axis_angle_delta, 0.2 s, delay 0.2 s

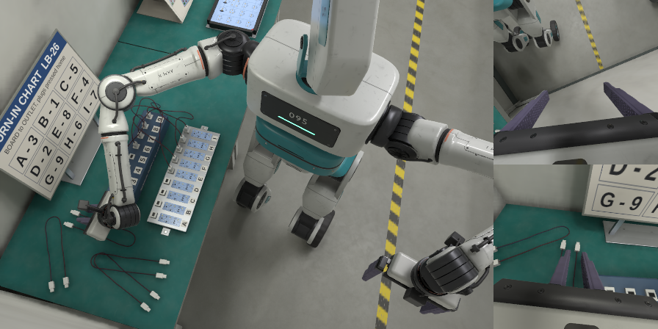R 565 -445 41, 14 -69 -71, -98 -20 0, 25. L 362 376 259, 0 0 -100, 0 100 0, 128. Base. Camera 646 137 1183, -37 -20 -91, -51 86 2

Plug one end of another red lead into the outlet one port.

right position: 0.1 -0.9 -0.1; rotation: 0.49 -0.84 -0.22 0.1
left position: 0.0 0.0 0.0
base: 0.0 0.0 0.0
